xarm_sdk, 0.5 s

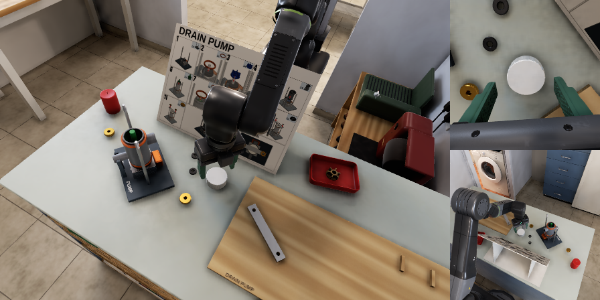R 625 3 64, 0 -1 -100, -80 60 0, 74. Base. Camera 962 153 646, -55 -22 -80, -48 88 9
arm.set_servo_cartesian([625.0, 3.0, 64.0, -179.9, -0.4, -126.9])
arm.set_gripper_position(572)
base.move(0.0, 0.0, 0.0)

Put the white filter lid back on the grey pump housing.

arm.set_servo_cartesian([624.3, 4.1, 55.9, -180.0, -0.2, -126.4])
